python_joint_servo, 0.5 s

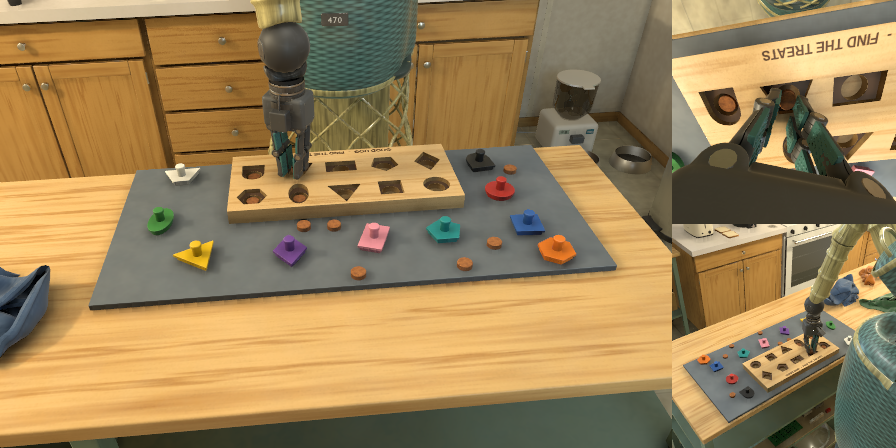R joints 145 -8 15 128 -7 -17 42, 549 -74 63, -1 0 -100, 31 95 0, 19. Torso joints 643. Base. Camera 1520 51 645, -80 -4 -60, -3 100 -2
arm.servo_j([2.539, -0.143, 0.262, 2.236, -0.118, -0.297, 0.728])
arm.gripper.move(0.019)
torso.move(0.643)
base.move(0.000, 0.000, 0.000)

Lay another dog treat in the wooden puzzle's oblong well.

arm.servo_j([2.538, -0.143, 0.261, 2.237, -0.118, -0.294, 0.727])
arm.gripper.move(0.031)
